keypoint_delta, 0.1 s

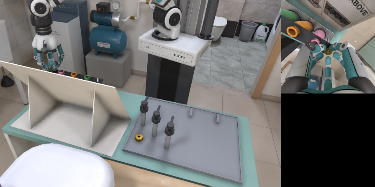R -361 497 844, 0 100 0, -79 0 62, 29, tips 0 -23 146, 20 -8 145, 15 17 146, -13 18 146, -22 -7 145. Base. Camera 634, 3 60 80, 100 -5 0

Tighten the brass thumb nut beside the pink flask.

R500499500503499497496499503t500499501i502500501m500503501r500500500l499499501 B500500500
